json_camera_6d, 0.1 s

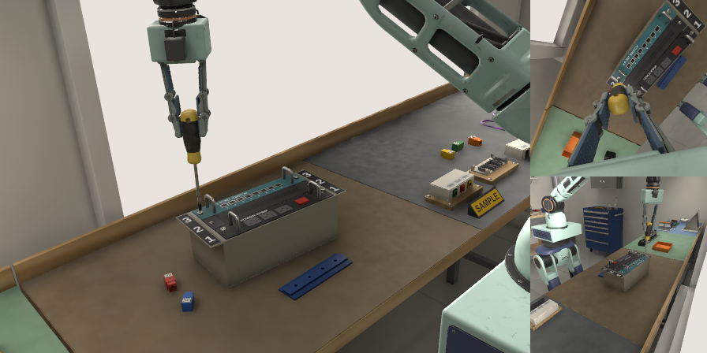R -136 -95 1005, 6 90 43, 100 -3 -8, 31. Base. Camera 639, -6 -90 -44
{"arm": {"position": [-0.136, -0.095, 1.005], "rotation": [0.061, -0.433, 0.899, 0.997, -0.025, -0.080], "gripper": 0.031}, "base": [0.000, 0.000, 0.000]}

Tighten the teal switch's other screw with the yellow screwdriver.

{"arm": {"position": [-0.136, -0.095, 1.005], "rotation": [0.057, -0.434, 0.899, 0.997, -0.029, -0.077], "gripper": 0.000}, "base": [0.000, 0.000, 0.000]}
